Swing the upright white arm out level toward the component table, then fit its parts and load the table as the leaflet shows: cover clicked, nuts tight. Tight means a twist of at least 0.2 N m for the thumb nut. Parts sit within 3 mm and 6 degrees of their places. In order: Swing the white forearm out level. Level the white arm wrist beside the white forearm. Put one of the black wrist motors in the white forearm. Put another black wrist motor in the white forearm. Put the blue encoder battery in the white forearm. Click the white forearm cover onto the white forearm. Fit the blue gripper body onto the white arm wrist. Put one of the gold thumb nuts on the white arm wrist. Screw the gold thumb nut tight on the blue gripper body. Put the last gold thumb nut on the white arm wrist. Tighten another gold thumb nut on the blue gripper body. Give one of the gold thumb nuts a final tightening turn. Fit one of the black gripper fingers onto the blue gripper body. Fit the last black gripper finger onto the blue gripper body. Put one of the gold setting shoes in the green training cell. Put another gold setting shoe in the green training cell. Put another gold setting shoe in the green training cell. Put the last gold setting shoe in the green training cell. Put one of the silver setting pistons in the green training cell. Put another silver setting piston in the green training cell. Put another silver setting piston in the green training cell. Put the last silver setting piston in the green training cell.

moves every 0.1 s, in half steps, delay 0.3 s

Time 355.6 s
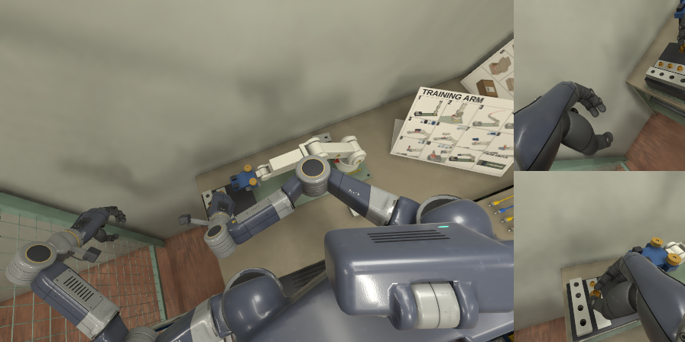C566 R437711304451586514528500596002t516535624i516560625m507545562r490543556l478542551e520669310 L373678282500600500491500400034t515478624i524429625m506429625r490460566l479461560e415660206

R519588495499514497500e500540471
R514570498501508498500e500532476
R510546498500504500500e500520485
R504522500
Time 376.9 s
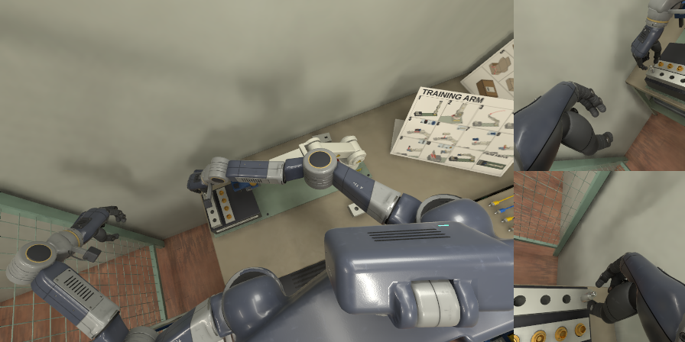C566 R421723324497600500401498513014t515527625i515567626m506544572r490539565l479539558e528667321 L373678282500600500491500400034t515478624i524429625m506429625r490460566l479461560e415660206

R548424456496464498500m500500501
R559442460498468499500
R578466471498472499500e553500539
R595488478499476497500e568508543
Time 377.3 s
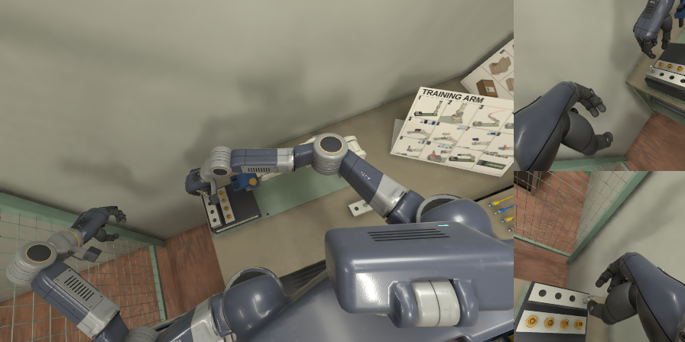C566 R427707316498600498400497492014t515527624i515567626m506544574r490540566l479539560e532662327 L373678282500600500491500400034t515478624i524429625m506429625r490460566l479461560e415660206

R606506483501478498500e575516542
R608512484500478500500e578522537
R610512483500478500500
R610512483501478498500
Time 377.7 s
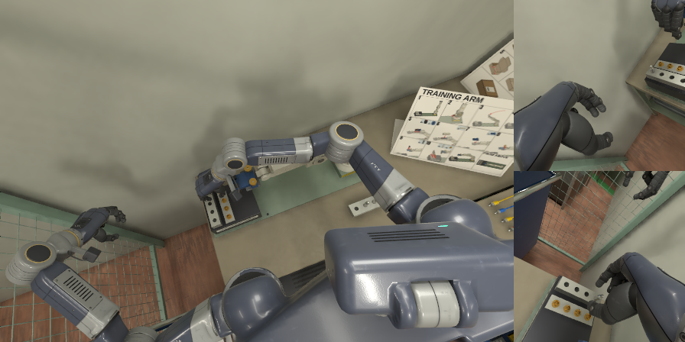C566 R443699310499600497404498471014t515527624i515567626m506544574r490540566l479539560e544662335 L373678282500600500491500400034t515478624i524429625m506429625r490460566l479461560e415660206

R609512485501478498500
R608512484499480497500e582522512
R609514485498480499500e585524505
R609518487500478500500e586526499
